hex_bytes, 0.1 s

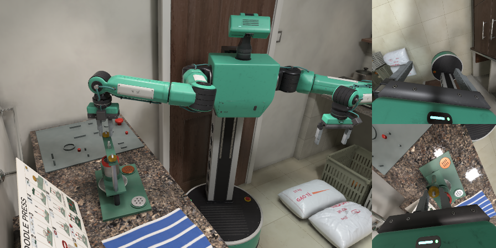R -297 577 978, 0 100 -1, 100 0 4, 27. L 641 626 1045, 0 100 0, -100 0 -7, 110. Base. Camera 814, 2 47 88, 100 -3 0

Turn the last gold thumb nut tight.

8008008008028008A9FFF800800800800800800000800800800
